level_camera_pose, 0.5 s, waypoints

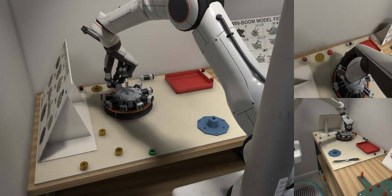R -156 528 1013, -28 96 -4, 58 20 79, 19, tips 21 47 176, 33 87 177, 8 87 178, -14 61 79, -31 59 72. Base. Camera 628, -1 52 86, 100 2 0
R461632503472596496558520579019t500500500i500500500m500500500r500500500l500500500 B500500500

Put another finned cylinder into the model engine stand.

R461633503482598506557505582004t502523492i498487495m500490496l501500500
